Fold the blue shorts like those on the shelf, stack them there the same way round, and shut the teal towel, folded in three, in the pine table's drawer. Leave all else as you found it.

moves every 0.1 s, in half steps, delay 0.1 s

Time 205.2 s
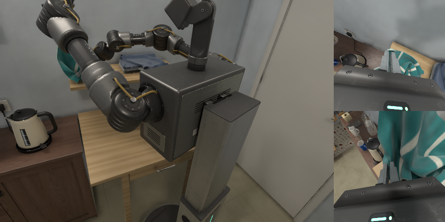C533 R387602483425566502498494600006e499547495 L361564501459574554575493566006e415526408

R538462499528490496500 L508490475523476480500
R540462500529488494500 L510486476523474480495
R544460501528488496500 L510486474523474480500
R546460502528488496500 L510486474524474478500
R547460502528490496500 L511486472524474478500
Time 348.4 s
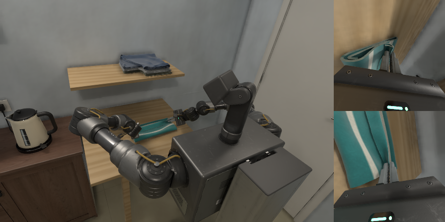C533 R518696519433560544469424556004e626635493 L459696486487563577469424557005e426617397

R496490505500500500524 L498490506500500500523
R495486509 L497486510
R495488509500500500518 L498488508500500500526
R496484505 L496486505
R497482501500500500504 L498482499500500500504
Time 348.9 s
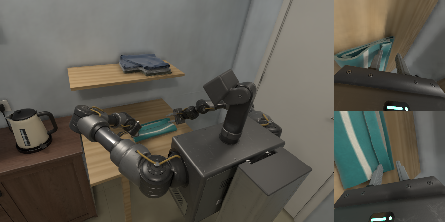C533 R517694521433560544469424556036e625633493 L458694488487563577469424557036e427614398

R502480494 L502478494
R505476491 L505476491
R506476487 L506476487
R507476485 L505478485
R505480483e506480502 L507482483
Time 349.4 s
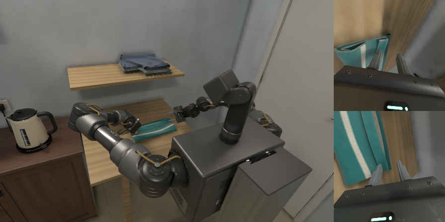C533 R518689519433560544469424556040e626630493 L459688485487563577470424557040e426611396

R505484485 L505484485
R503490490 L505488491
hold
hold
L500502500
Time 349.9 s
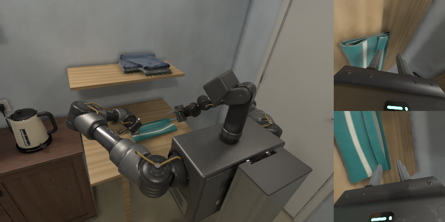C533 R519686517433560544469424556040e627628493 L460686484487563577469424557040e426609395

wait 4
L501500498
hold
hold
L500500500
hold
R499502497 L503502499
R496502492 L507502498
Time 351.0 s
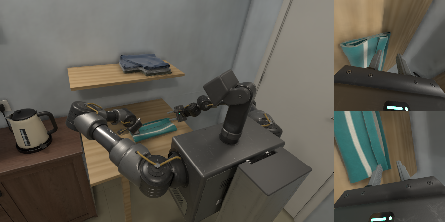C533 R519686517433560544469424556040e627628493 L460686483486563577469424557040e426609395

R492506485 L513506498
R489508480 L520508498
R488510477 L523512499e514504517
R486510479 L523512501e515504519
R485512481 L520514502e514506517
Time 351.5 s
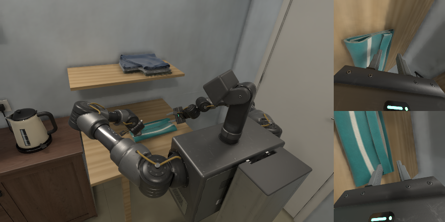C533 R516688512433560544469424556040e624629494 L465689483487563577469424557040e428610398

R486514485 L518514503e512508514
R486516490 L515516505
R487516494 L513516506
R490516499 L508518509
R490516505 L503518511
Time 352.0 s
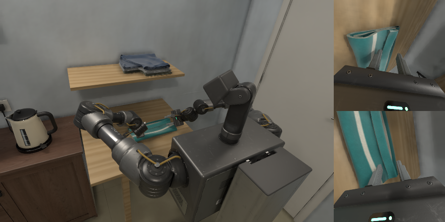C533 R513692510433560544469424556040e621632493 L468693485487563577469424557040e430613402

R490516512 L500516515
R489512515 L497512516
R491508516 L494506519
R490502518 L492502519
R490500518 L492500519
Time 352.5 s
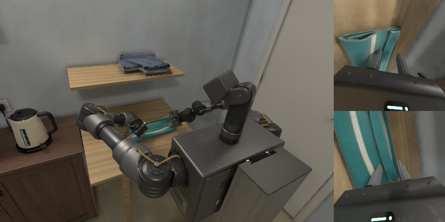C533 R511695513433560544468424556040e618634493 L467695489486563577469424557040e431616403

R492500520 L492498520
R491500522 L491498522
R490500524 L490498524e506498506
R490500526 L490500524e508496507
R490500526 L490500524
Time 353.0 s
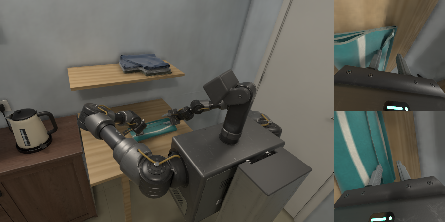C533 R508695519433560544469424556040e616634493 L465695494487563577469424557040e433616405

R490500526 L490500524
R488500524 L490500524
R490498524 L488500526
R490498526 L488500526
R489498528 L488498526
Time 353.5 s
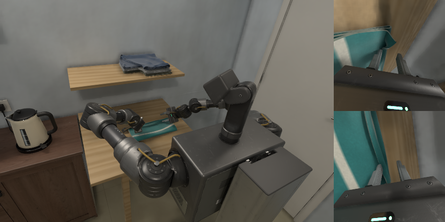C533 R505695525433560544468424556040e613634493 L462695500486563577469424557040e434617406

R487500527 L487498527
R487498527 L487498527
R487498529 L487498529
R487498527 L487498527e512498508
R487498527 L487498527
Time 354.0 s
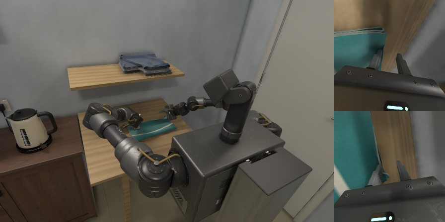C533 R502695531433560544468424556040e609634493 L459695507487563577469424557040e436618408

R488498526 L488496526
R488496524 L488494524
R490496520 L490494520
R492492519 L492494519
R495488515 L493490515
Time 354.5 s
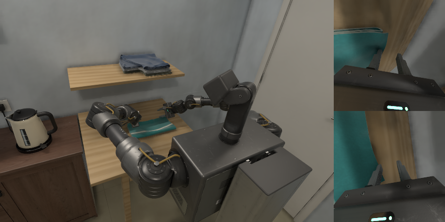C533 R499694537433560544468424556040e605634493 L456694512487563577469424557040e439618410

R495484511 L496484513
R495482509 L497480510
R496482505 L498482508
R499486504 L497488503
hold
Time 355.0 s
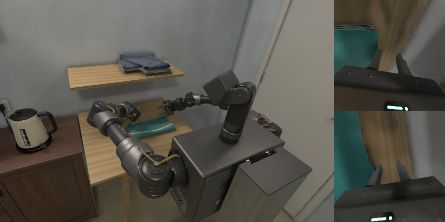C533 R498690539433560544468424556040e604631493 L455690514487563577469424557040e439616411

hold
hold
R505500491 L503500490
R510500482 L505500483
R517500472 L509500471
R523500465 L511500464e484490485
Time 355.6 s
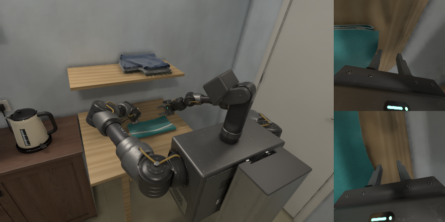C533 R499690537433560544468424556040e606631493 L455690512487563577469424557040e438616409

R527500460 L511500457e481486480
R526500456 L512500455e483486482
R526500458 L511502457
R523500459 L512502460
R519500464 L511502464
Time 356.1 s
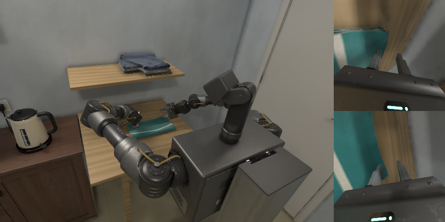C533 R506690528433560544469424556040e614631494 L458690503486563577469424557040e434613405

R519502466 L511500466
R515502471 L511502470
R512502474 L510504474
R511506478 L509508478
R508510480 L506512481
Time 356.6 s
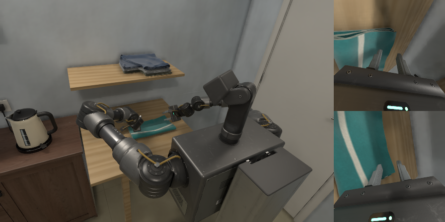C533 R510690520433560544469424556040e618631494 L461691495486563577469424557040e431614403

R507516483 L507516485e499504497
R504516487 L505518489e500508500
R504516493 L505516491e501506503
R502514494 L504512493
L501506496
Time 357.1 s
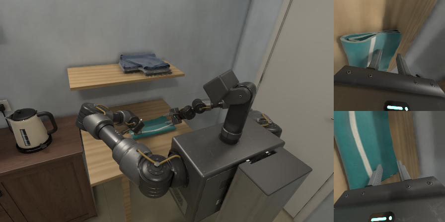C533 R511694517433560544469424556040e620634493 L463695492486563577469424557040e431615403

hold
hold
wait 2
R500502500 L500500500
L500502500
R501504498 L502504501
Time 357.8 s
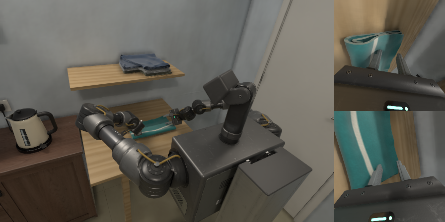C533 R511695517433560544469424556040e619634493 L463695492487563577469424557040e431615403

R501504498 L502506501
R501506498
R500504500 L500504500
hold
hold
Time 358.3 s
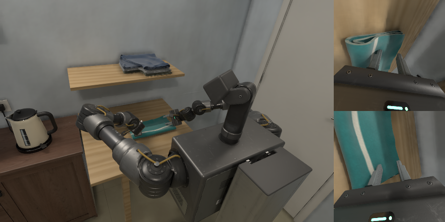C533 R511696517433560544469424556040e619635493 L463696492486563577469424557040e431616403

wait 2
R500502500 L502502501
R498504499 L502504501
hold
R498504499 L500504500
R500504500 L500506500
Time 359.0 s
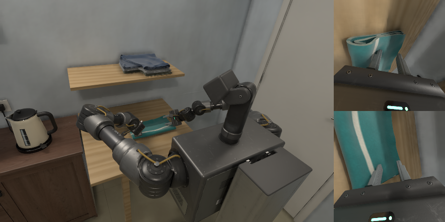C533 R511696517433560544469424556040e619635493 L463697492486563577469424557040e431617403

R501504498
R500504500
hold
L502504501
hold
R500502500
hold
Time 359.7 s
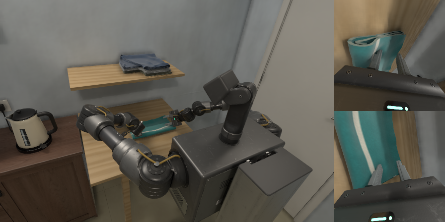C533 R511697517433560544469424556040e619636493 L463697492486563577470424557040e431617403

R498504499
hold
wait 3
B499500500
R500502500 B497500500
B496500500
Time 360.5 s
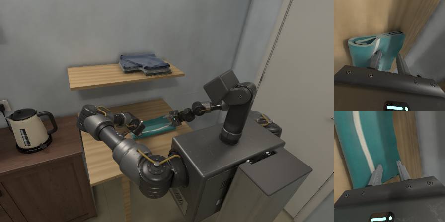C533 R511697516433560544469424556040e619636493 L463697492486562577469423557039e431617403

B494500499
B493500499
B492500499
B492500499
R500502500 B491500499
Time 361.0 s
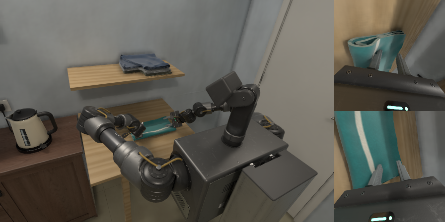C533 R513697513433560544469423556040e621636490 L465697488486562577469423557039e433617399

B490500499
B489500499
B489500499
B489500499
B489500499
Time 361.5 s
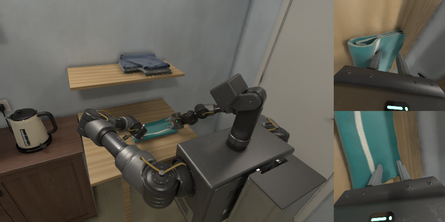C533 R515697508433560544469423556040e623636485 L467697484486562577469423557040e436617395

B489500499
B490500499
B490500500
B491500500
B492500500
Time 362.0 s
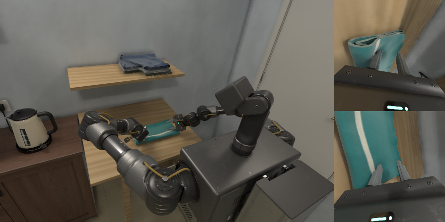C533 R518697504433560544469423556040e626636480 L470697479486562577470423557039e438617390

B494500500
B495500501
B497500501
B498500501
hold
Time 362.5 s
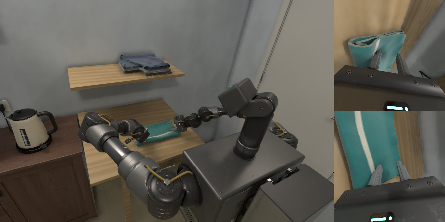C533 R519697502433560544469423556040e627636478 L471697477487562577470423557040e439617388

hold
B499500501
hold
B498500501
hold
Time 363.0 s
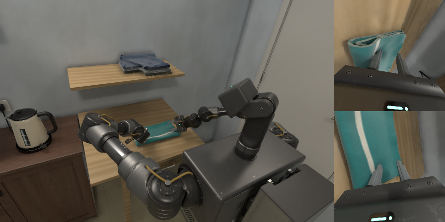C533 R519697501433560544469423556040e627636477 L471697477486562577470423557040e439617388

B498500500
B497500500
B497500500
B497500500
B496500499
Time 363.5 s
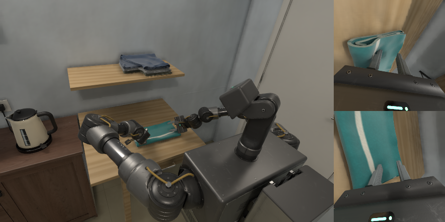C533 R520697500433560544469423556040e628636476 L472697475486562577469423557040e440617386

B495500500
B495500499
B496500500
B496500500
B495500500
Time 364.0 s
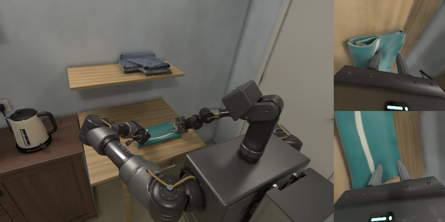C533 R521697498433560544469423556040e629636474 L473697473486562577470423557039e441617384

B494500500
B494500500
B495500500
B495500499
B494500500
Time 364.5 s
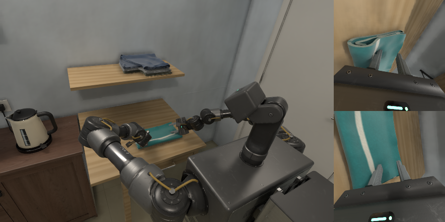C533 R522697495433560544469423556040e630636472 L474697471486562577470423557039e442617382

B494500500
B494500500
B494500500
B494500500
B495500500
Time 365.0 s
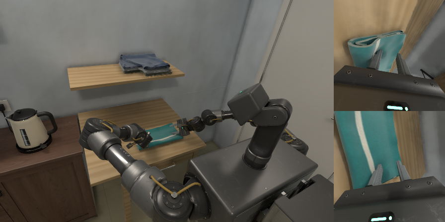C533 R523697493433560544469423556040e631636469 L476697468486562577470423557039e444617379

B495500500
B495500500
B495500500
B495500500
B495500500
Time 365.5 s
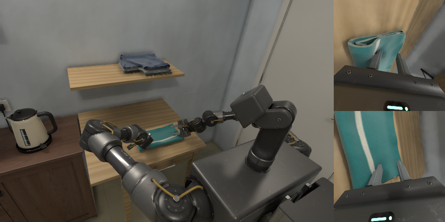C533 R525697490433560544469423556040e633636467 L477697466486562577470423557039e445617377

B496500500
B496500500
B497500500
B497500500
B497500500
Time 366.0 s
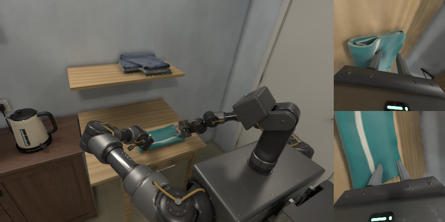C533 R526697489433560544469423556040e634636465 L478697464486562577470423557040e446617375

B497500500
B498500500
B498500500
hold
hold
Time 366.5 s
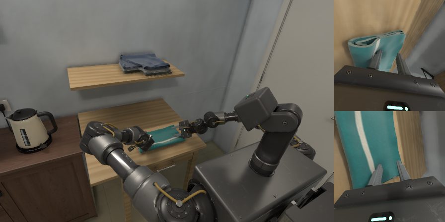C533 R526697488433560544469423556040e634636464 L478697463486562577470423557039e446617374

hold
hold
B499500500
hold
B499500500
B498500500
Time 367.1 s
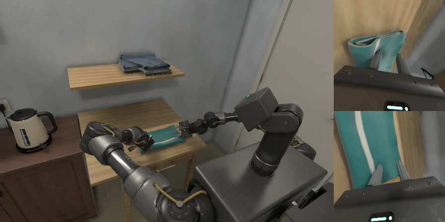C533 R526697487433560544469423556040e634636464 L479697463486562577470423557040e446617374

hold
B497500500
B497500500
B497500500
B497500500
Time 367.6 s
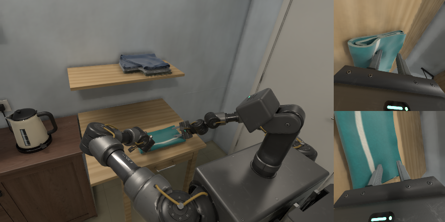C533 R527697486433560544469423556040e635636462 L479697462486562577470423557040e447617373

B496500500
B496500500
B496500500
B495500500
B495500500
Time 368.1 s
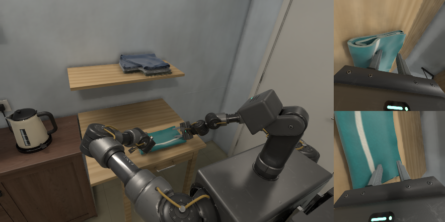C533 R528697484433560544469423556040e636636461 L480697460486562577470423557039e448617371

B495500500
B495500500
B494500500
B494500500
B494500500
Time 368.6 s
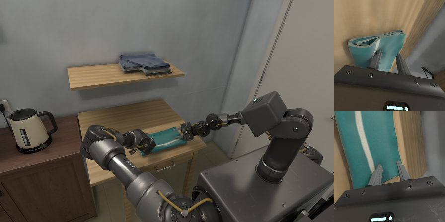C533 R529697482433560544469423556040e637636458 L481697457486562577470423557039e449617368

B494500500
B494500500
B495500500
B495500500
B494500500
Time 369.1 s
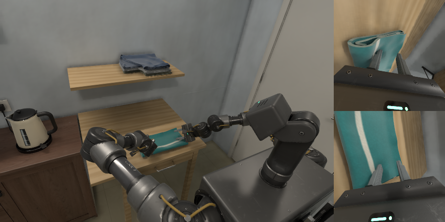C533 R530697479433560544469423556040e638636455 L483697455486562577470423557040e451617366

B494500500
B495500500
B495500500
B495500500
B495500500
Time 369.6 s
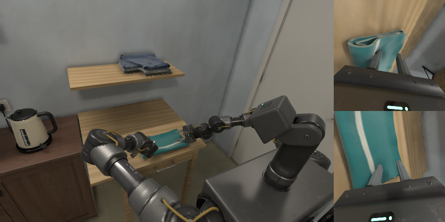C533 R532697477433560544469423556040e640636453 L484697452486562577470423557039e452617363

B495500500
B495500500
B496500500
B497500500
B497500500
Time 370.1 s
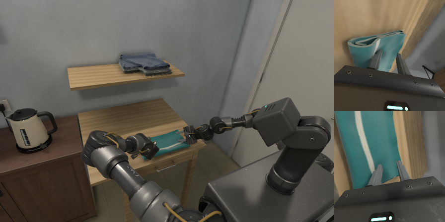C533 R533697475433560544469423556040e641636451 L485697450486562577470423557040e453617361

B497500500
B497500500
B497500500
hold
B498500500
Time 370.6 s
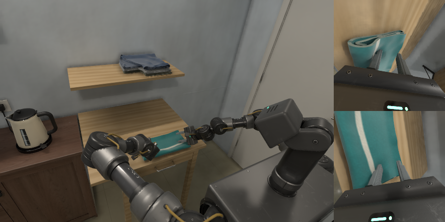C533 R533697473433560544469423556040e641636450 L486697449486562577470423557040e454617360

hold
hold
hold
hold
hold
B499500500
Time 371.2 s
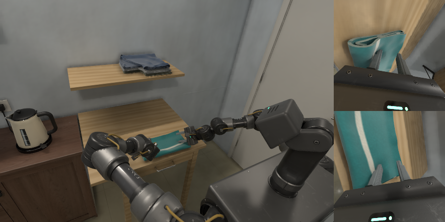C533 R534697473433560544469423556040e642636449 L486697449486562577470423557040e454617360

hold
B498500500
B498500500
B497500500
B497500500
